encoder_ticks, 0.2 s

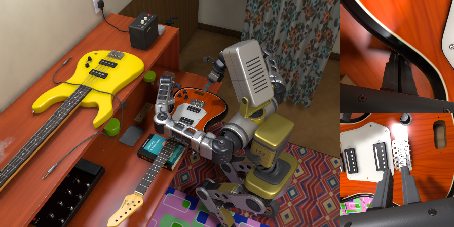R joints 87 55 -65 128 -86 84 -123, 382 -123 165, 26 37 -89, 33 -90 -27, 14. L joints 87 10 -90 65 -92 88 -59, 528 30 26, 0 0 -100, -92 40 0, 2. Torso joints 222. Base. Camera -360 962 1368, 47 -50 -73, -75 -66 -3
3035,2671,1313,3500,1069,3001,644,14,3042,2165,1027,2790,999,3054,1380,2,222,0,0,2048

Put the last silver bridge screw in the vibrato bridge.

3034,2671,1313,3500,1068,3001,644,14,3070,2170,1041,2794,1016,3084,1378,0,222,0,0,2048
